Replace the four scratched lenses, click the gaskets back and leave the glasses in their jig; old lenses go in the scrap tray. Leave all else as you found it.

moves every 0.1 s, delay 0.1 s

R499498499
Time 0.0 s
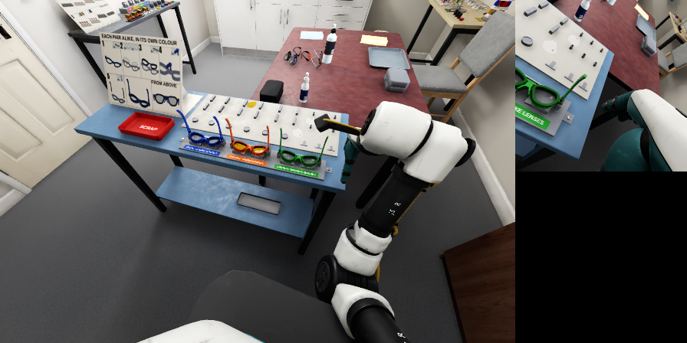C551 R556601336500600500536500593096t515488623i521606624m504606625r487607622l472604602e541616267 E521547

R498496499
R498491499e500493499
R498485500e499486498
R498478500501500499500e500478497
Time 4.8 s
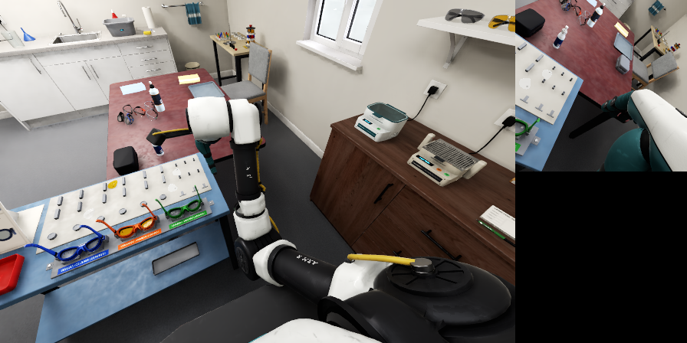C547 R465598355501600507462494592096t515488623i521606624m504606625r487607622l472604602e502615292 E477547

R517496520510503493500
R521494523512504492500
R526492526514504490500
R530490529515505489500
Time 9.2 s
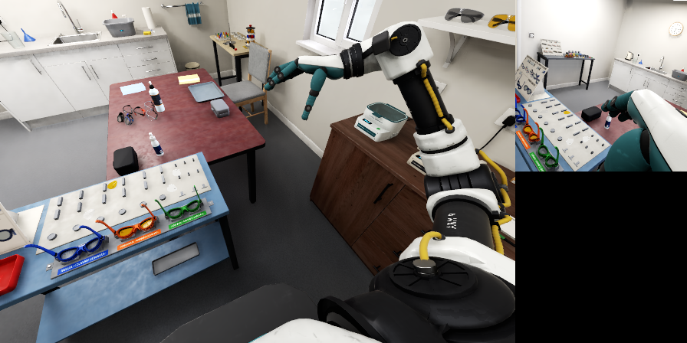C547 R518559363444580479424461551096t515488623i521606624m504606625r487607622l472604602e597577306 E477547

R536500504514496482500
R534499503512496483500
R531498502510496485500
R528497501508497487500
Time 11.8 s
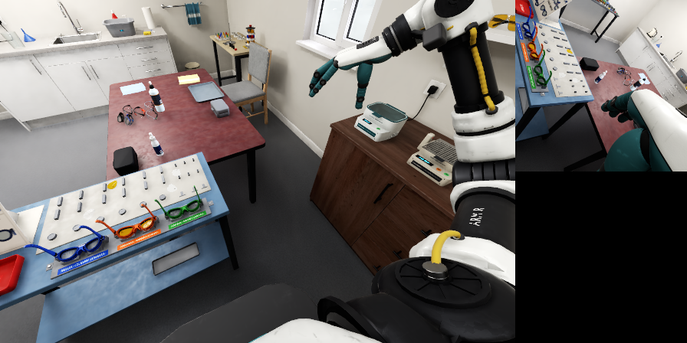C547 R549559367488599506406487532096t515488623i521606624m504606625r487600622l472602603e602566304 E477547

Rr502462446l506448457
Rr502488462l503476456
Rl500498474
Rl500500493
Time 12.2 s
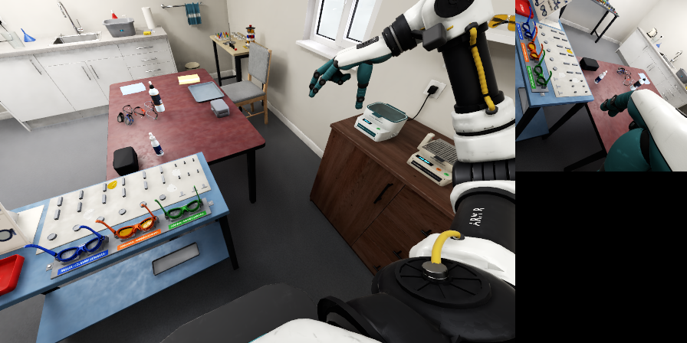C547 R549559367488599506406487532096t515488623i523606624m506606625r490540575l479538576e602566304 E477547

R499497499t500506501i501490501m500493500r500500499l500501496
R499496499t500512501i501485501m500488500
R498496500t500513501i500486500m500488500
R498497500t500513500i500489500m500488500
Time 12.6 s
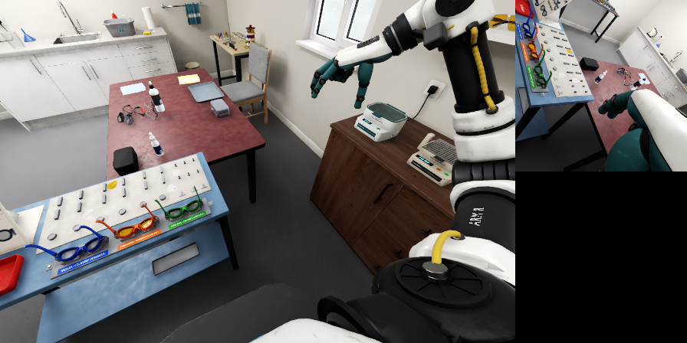C547 R549559367488599506406487532089t515494624i524596626m506600625r490540567l478539560e602566304 E477547

Rt500512500i500495500m500488500
Rt500506500i500494500m500495500
Rt500505500m500495500
Rt500504500i500498500m500499500r500500499
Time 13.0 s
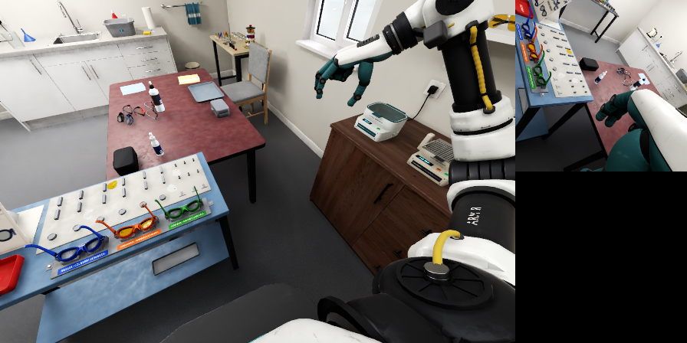C547 R549559367488599506406487532062t515508624i524585625m506586625r490540567l478539560e602567305 E477547

R499498499t499500500 B500502500
Rt500508500i500496500m500496500r500500499l501500499 B502507500
Rt500499500i500499500m501498500r500500501l501500500 B504514501
Rt500499500r500500501 B506522502
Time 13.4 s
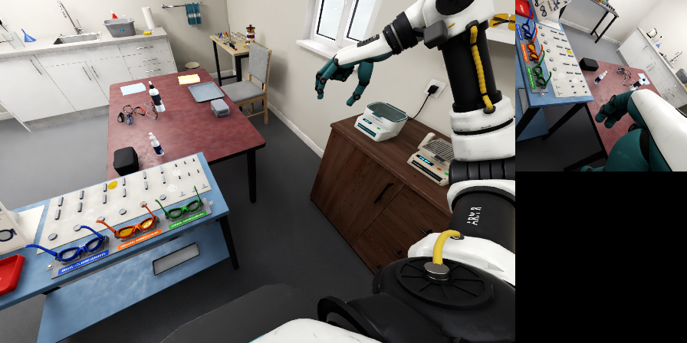C547 R549559367488599506406487532057t515511624i524583625m506584625r490540566l478539559e600567305 E477547

Rt500497500i500502500m500501500 B507529502
B509536502
B510543503
B512549503
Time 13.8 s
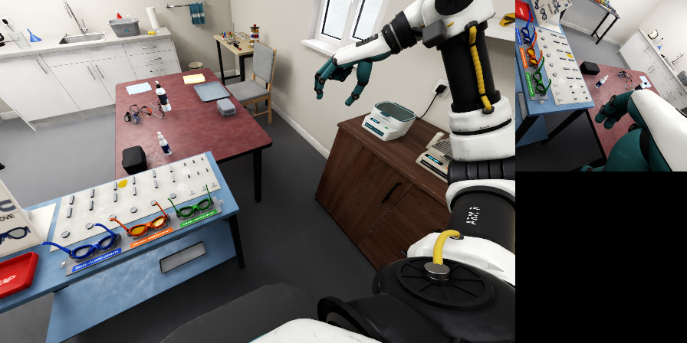C547 R548558367488599506406487532057t515511624i524583625m506583625r490540567l479539559e600567305 E477547

B513553503
B514558504
B515561505
B516566504
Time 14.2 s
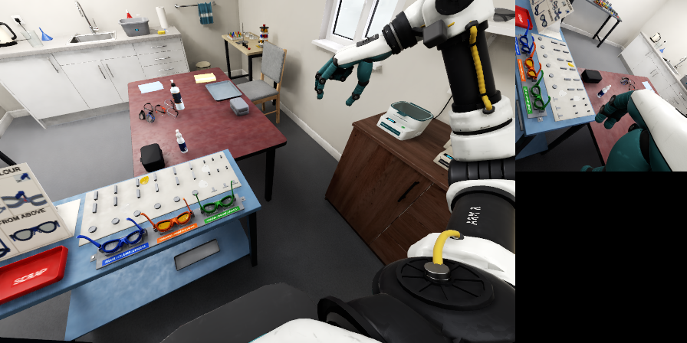C547 R548558367488599506406487532057t515511624i524583625m506583625r490540567l479539559e601567305 E477547

B516569504
B517570505
B517571505
B517571505
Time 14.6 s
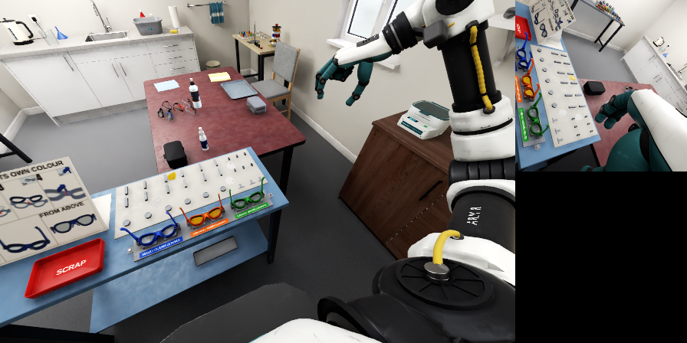C547 R548558367488599506406487532057t515511624i524583625m506583625r490540567l479539559e601567305 E477547

B517571505
B517569504
B516566504
B516564504
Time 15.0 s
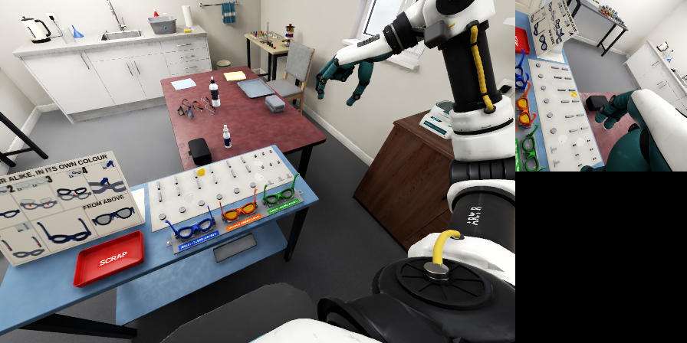C547 R549558367488599506406487532057t515511624i524583625m506583625r490540567l479539559e602567305 E477547

B515560504
B514556504
B512552504
B511547503
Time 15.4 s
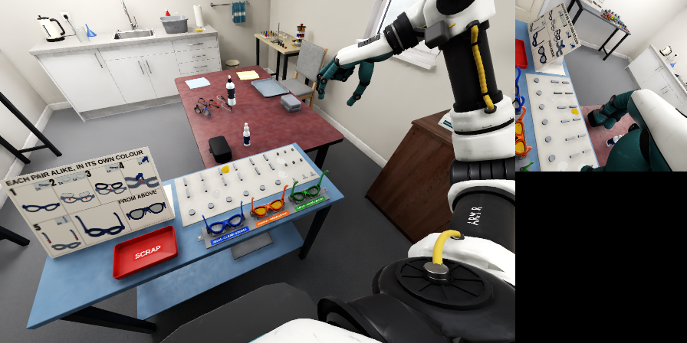C547 R549558367488599506406487532057t515511624i524583625m506583625r490540567l479539559e602567305 E477547

B510540502
B508534502
B506526502
B505519501
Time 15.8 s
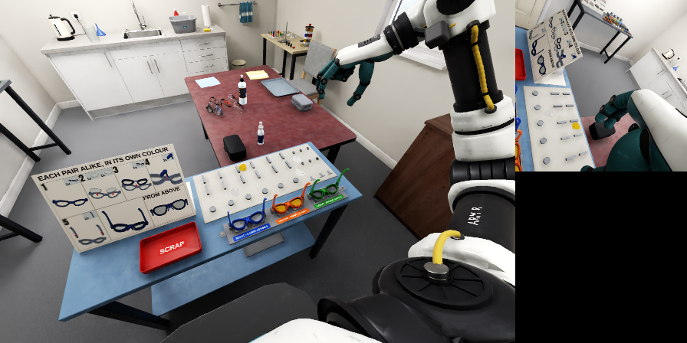C547 R550558367488599506406487532057t515511624i524583625m506583625r490540567l479539559e601566305 E477547

B503512501
hold
hold
hold
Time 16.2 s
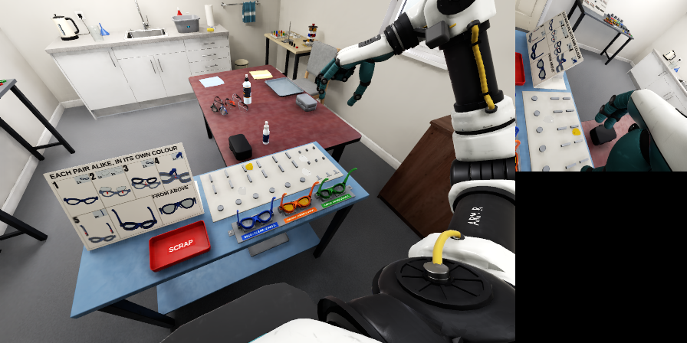C547 R550559368488599506406487532057t515511624i524583625m506583625r490540567l479539559e603566305 E477547

R497499501
R493500503
R493500503
R496499502
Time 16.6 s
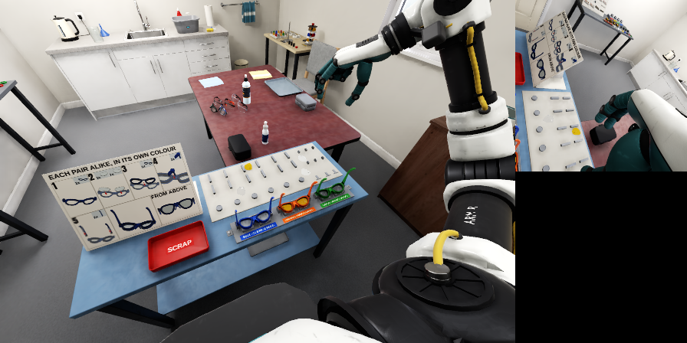C547 R549559368488599506406487532057t515511624i524583625m506583625r490540567l479539559e599568307 E477547

hold
hold
hold
hold
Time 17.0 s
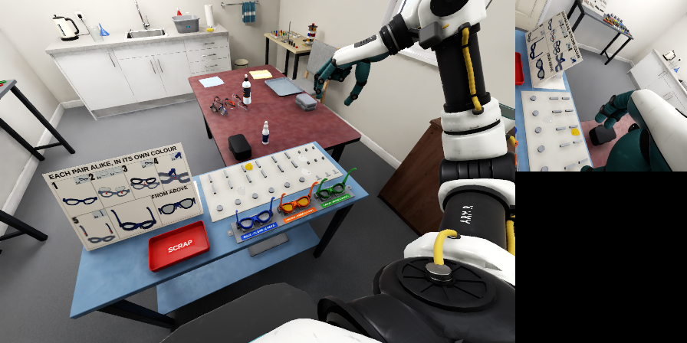C547 R548559369488599506406487532057t515511624i524583625m506583625r490540567l479539559e599569307 E477547

R500506502501503498500t500506500i500494500m500494500
R501515505501507496500t500512500i500488500m500488500
R502525509502511494500t500512500i500488500m500488500
R503531512502514493500t500511500i500488500m500488500
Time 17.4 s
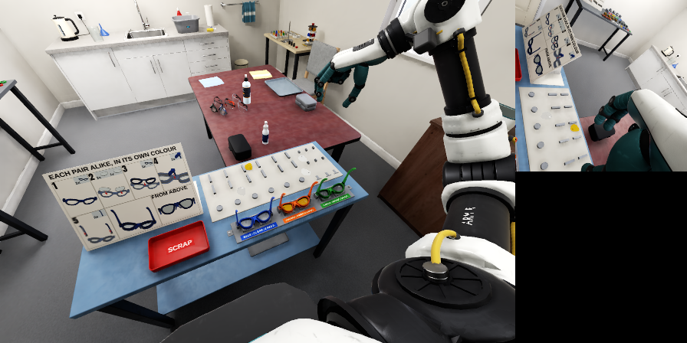C547 R549561369490599507407488535051t515514625i524580625m506580625r490540567l479539559e601569305 E477547

R504535514502516491500t500510500i500490500m500490500
R504536515502517491500t500505500i500495500m500495500
R503537515503517491500t500504500i500496500m500496500
R503537515503517491500t500502499m500498499r500500499
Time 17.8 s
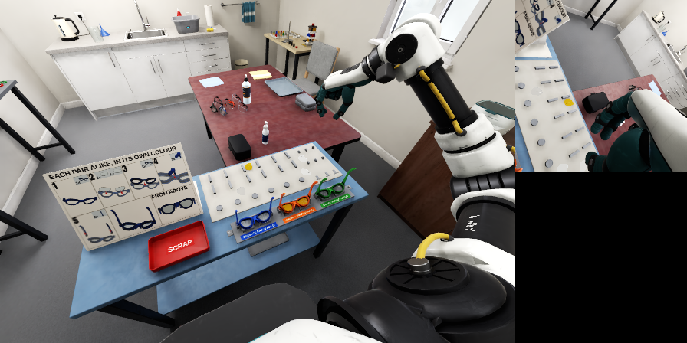C547 R551576376504599510416498555021t515528625i524564625m506564626r490540567l479539559e604571301 E477547

R504537515502516491500t501508498i499495499m500495498r500500498l500500499
R504537516502516490500t500503499i500498499m500498499r500500499l500499500
R504538516502517490500t501508498i499496499m500496499r500500498l500500499
R503538516503517490500t500499500i500501500m500501500r500500501l500500501
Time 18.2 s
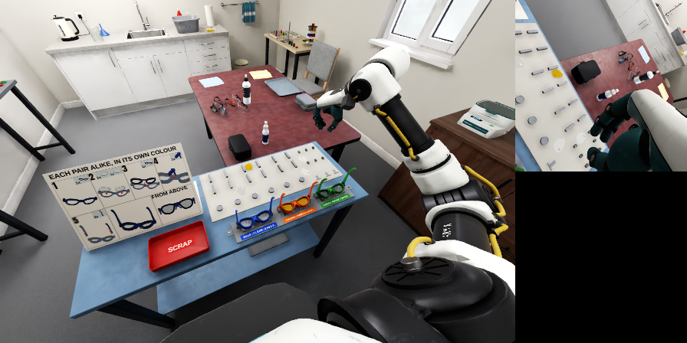C547 R554592382518598511431505572011t516534623i523560625m506560624r490540565l479539559e596586303 E477547

R504538515502517490500t500505499i500498500m500498500r500500499l500501499
R504538515502517490500t499495502i501503501m500503502r500500501l500500501
R504538515502517490500
R504538515502517490500m500503501
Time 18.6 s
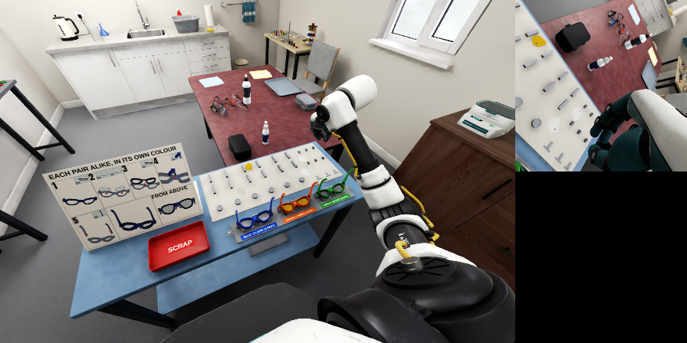C547 R557607388532594507451510587008t515536623i523559625m506560625r490540565l479540559e577605305 E477547

R504536514502516490500
R504533513502514491500
R503526510502511492500
R502518507501508494500
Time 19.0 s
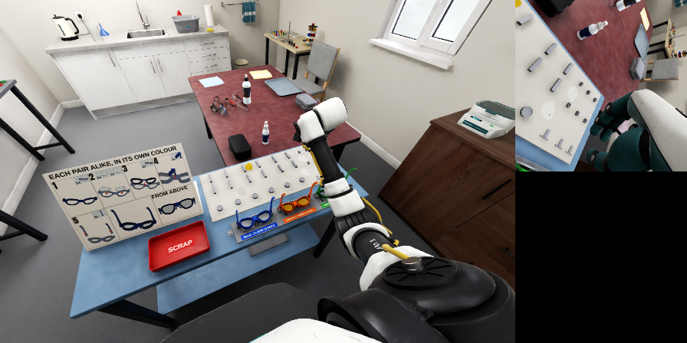C547 R560622394545590501473513595016t515532625i524562625m506563626r490540566l479539560e560614304 E477547

R500508503501504497500
hold
hold
hold
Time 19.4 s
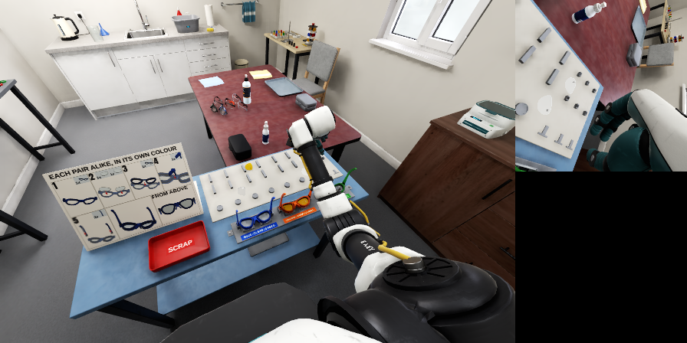C547 R561628396549587498481513597016t515532625i524562625m506563626r490540566l479539560e555616304 E477547

R489500494500501503500
R478502488499503508500
R465504481498504512500
R458505476498505515500
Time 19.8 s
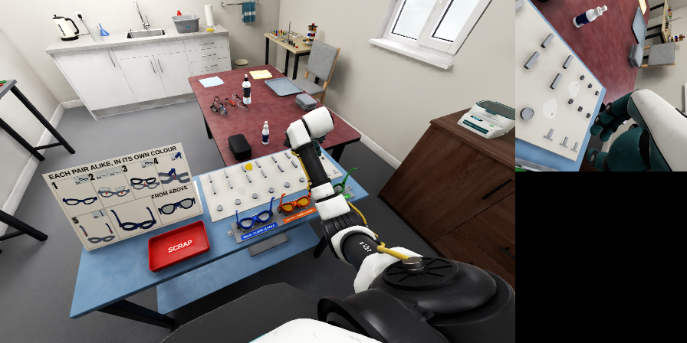C547 R558628395547588498481512597016t515532625i524562625m506563626r490540566l479539560e553617303 E477547

R453507473498506516500
R452508472498506517500
R452508473498506517500
R452508473497506518500
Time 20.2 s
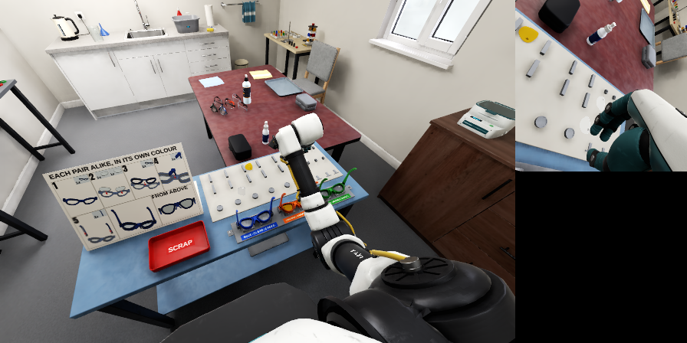C547 R538632384525597492486511598016t515532625i524562625m506563626r490540566l479539560e547622298 E477547

R453508473497506518500
R453508473497506517500
R454508474498505517500
R456507475498505516500
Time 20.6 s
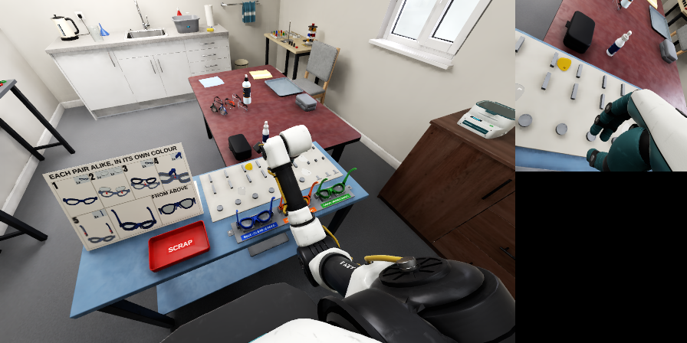C547 R519636374500599488492512599016t515532625i524562625m506563626r490540566l479539560e537627290 E477547

R466505480498504512500
R475503485499503509500
R488502493
R495500497500501502500
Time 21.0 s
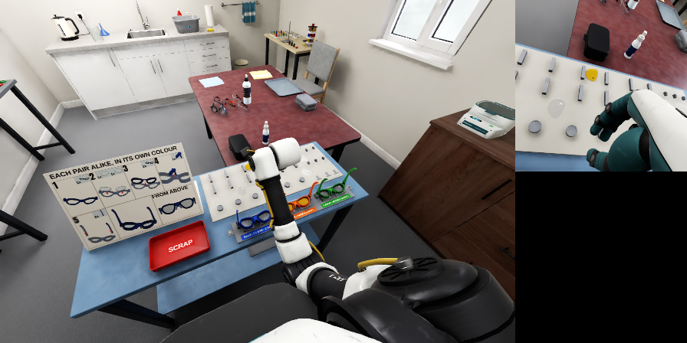C547 R505638366483598486495513599016t515532625i524562625m506563626r490540566l479539560e529630282 E477547

hold
hold
B500502500
B501509500
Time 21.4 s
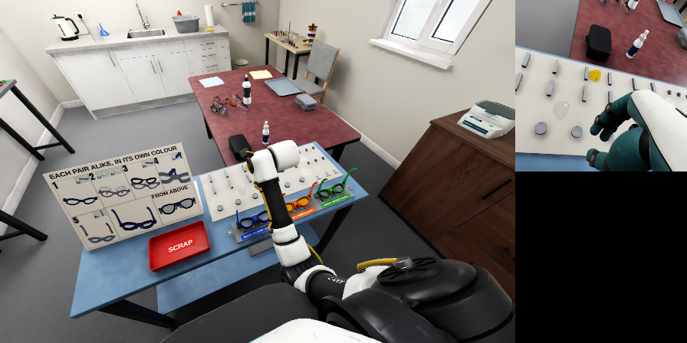C547 R503639365480597486496513599016t515532625i524562625m506563626r490540566l479539560e528630281 E477547

B501522500
B502536500
B502546500
B503552500
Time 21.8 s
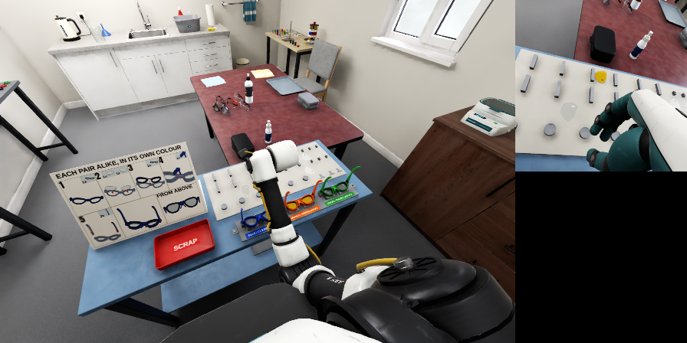C547 R501639364479597486496514599016t515532625i524562625m506563626r490540566l479539560e523630279 E477547

B503553499
B503547499
B502536500
B501522500
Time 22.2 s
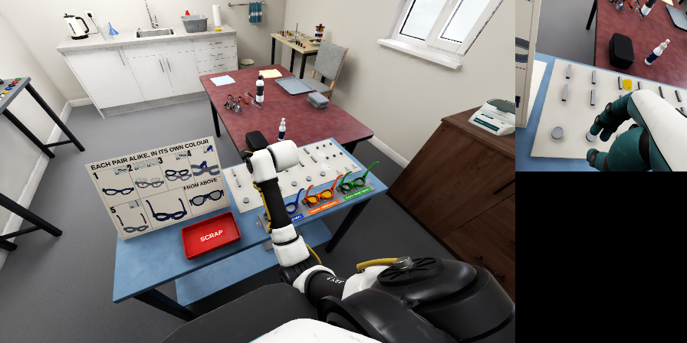C547 R503639365480597486496513599016t515532625i524562625m506563626r490540566l479539560e530630282 E477547

hold
hold
hold
hold
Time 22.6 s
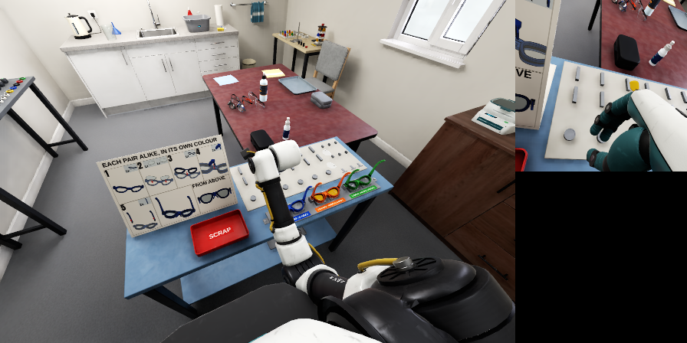C547 R504639366480597486496513599016t515532625i524562625m506563626r490540566l479539560e530630282 E477547

hold
hold
hold
hold
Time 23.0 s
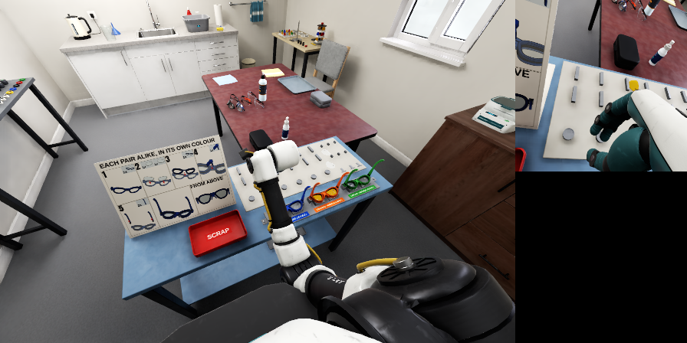C547 R503639365480597486496513599016t515532625i524562625m506563626r490540566l479539560e528630281 E477547

hold
R505507501501497500500
R510517503502495500500
R518528506503492500500
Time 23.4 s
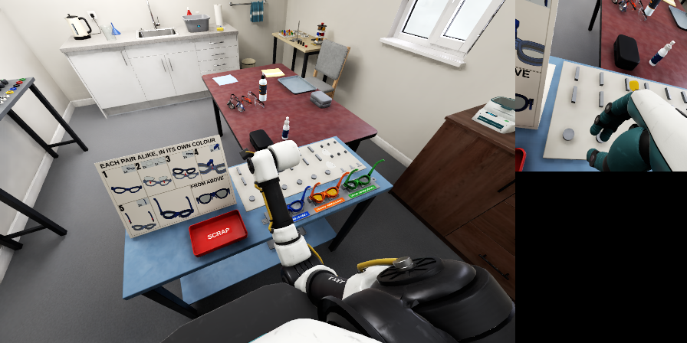C547 R503640365480597486495513599016t515532625i524562625m506563626r490540566l479539560e529631281 E477547

R522535508504489501500
R525538507505488501500
R524536503505489501500
R521528493504489500500
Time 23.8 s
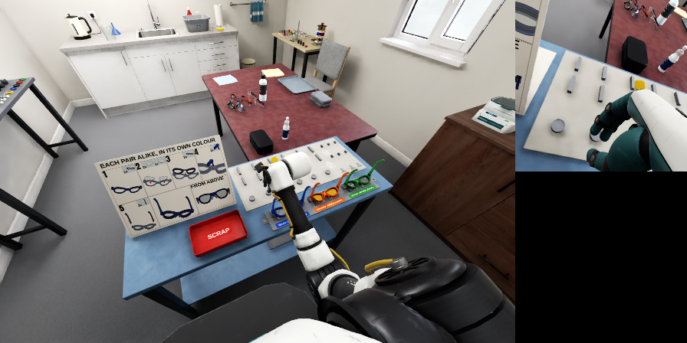C547 R512653369481597488481508598016t515532625i524562625m506563626r490540566l479539560e546632278 E477547

R518520481504489500500
R515512474504491500500
R512507472504492501500
R506507480503494501500
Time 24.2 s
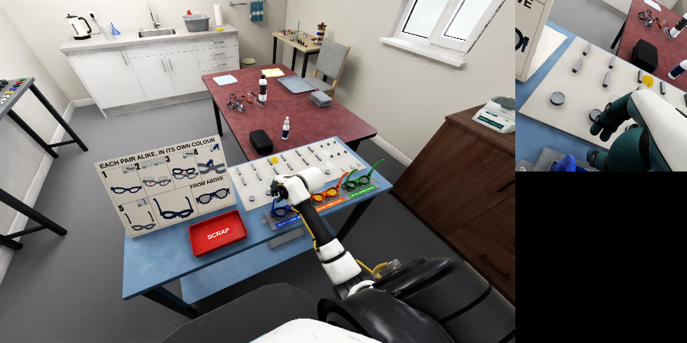C547 R520663363483598491467503594016t515532625i524562625m506563626r490540566l479539560e561632270 E477547

R502509490501496500500
R499507497500498500500
R499502499500499500500
R499499500
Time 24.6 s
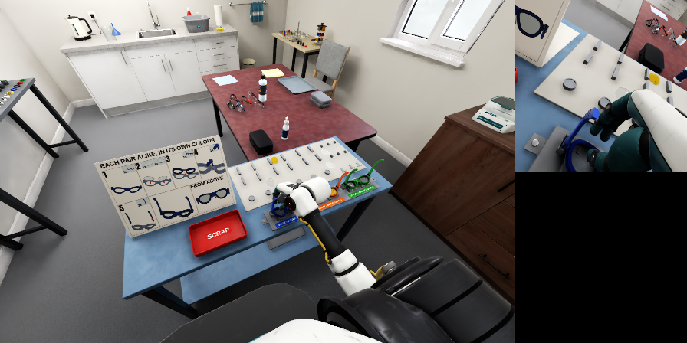C547 R521666358483598492461500592016t515532625i524562625m506563626r490540566l479539560e566631266 E477547

hold
hold
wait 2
R499500500
hold
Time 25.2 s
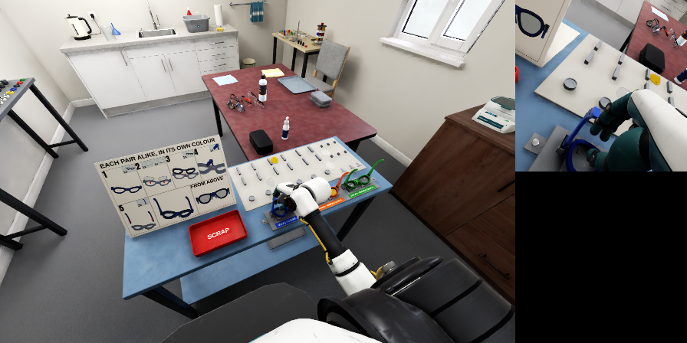C547 R521666358482598492461500592016t515532625i524562625m506563626r490540566l479539560e566631265 E477547

hold
hold
R499501499501499500500
R499503499
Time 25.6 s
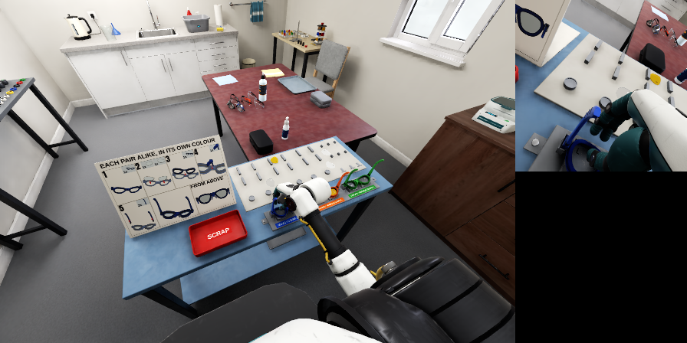C547 R521667358482598492461500592016t515532625i524562625m506563626r490540566l479539560e566631265 E477547

hold
R499500499
hold
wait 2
R499501499
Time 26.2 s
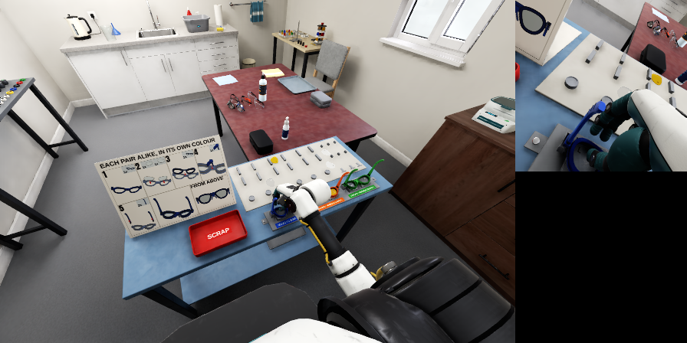C547 R521668358482598493460499592016t515532625i524562625m506563626r490540566l479539560e566631265 E477547

R499503499
R499504500
R499504500
R499504500
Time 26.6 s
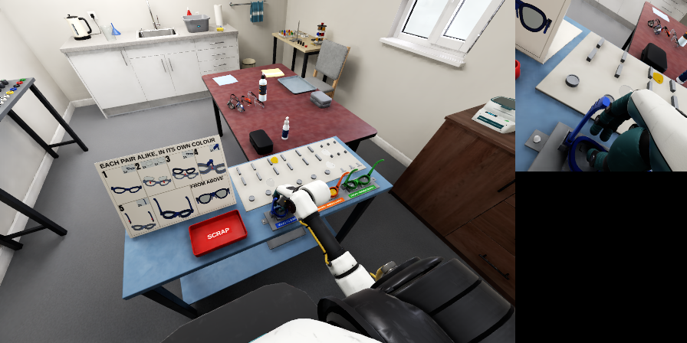C547 R521669358482598493460500592016t515532625i524562625m506563626r490540566l479539560e566631264 E477547

R499504499
R499499500
hold
hold
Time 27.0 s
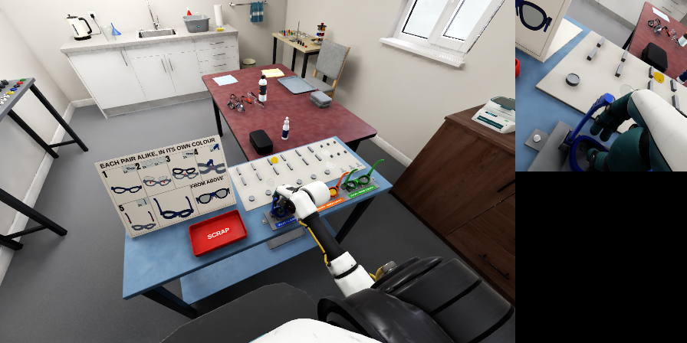C547 R521670358482598493460499592015t515532624i524562625m506563626r490540566l479539560e565632264 E477547

hold
R499499499
hold
Rt500502500i500499500m500498500
Rt500506500i500495500m500494500
hold
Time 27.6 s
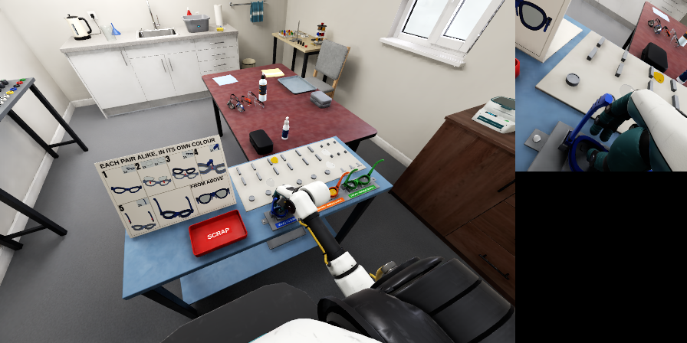C547 R521670358482598493460499592015t515532625i524561625m506562626r490540566l479539560e565632264 E477547

R498499500t500507500i500494500m500494500
Rt500506500i500494500m500494500
R498500500t500506500i500494500m500494500
R499502499t501506498i499497499m500498499
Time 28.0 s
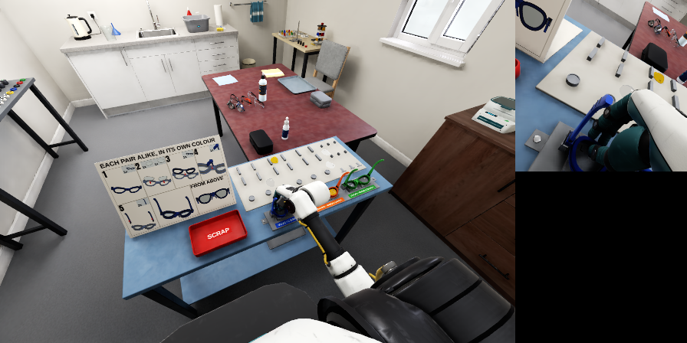C547 R521670358483598493460499592003t515537625i524555626m506555626r490540566l479539560e565632264 E477547

R498504499t502515494i498494497m500495496r500500498l500500498
Rt503523490i497491495m499491494r500500497l501500497
R498504499t503525489i497489495m499490494
Rm499489494r500500497l501501497
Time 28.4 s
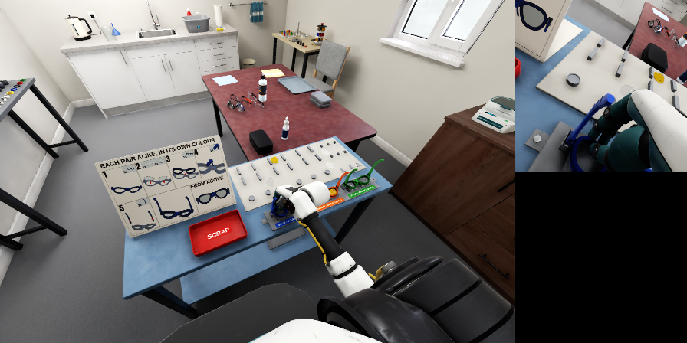C547 R521670358483598493460499591000t515539624i524555625m506554625r490540564l479539557e565632265 E477547

R498504500t503523490r500500497
R498505500i498488495l500500498
Rr500500497l500500498
hold
Rr500501497l500501498
hold
